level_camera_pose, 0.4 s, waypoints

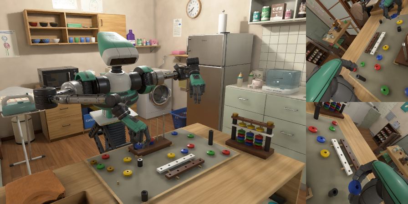R -66 427 849, 1 100 -1, 94 -1 -33, 31, tips 16 23 124, 24 68 125, 6 70 125, -10 40 60, -21 39 54. L 226 314 1180, 0 100 0, -11 0 99, 96, tips 15 12 123, 24 -105 124, 6 -106 125, -10 -40 67, -21 -39 59. Base. Camera 557, 0 27 96, 100 2 0
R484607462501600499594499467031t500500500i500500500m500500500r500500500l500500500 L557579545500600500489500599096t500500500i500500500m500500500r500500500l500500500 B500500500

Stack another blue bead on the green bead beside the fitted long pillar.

R484591481501600501594500466016t501513497i499495499m500492498r500501498l500501498 Li499500500
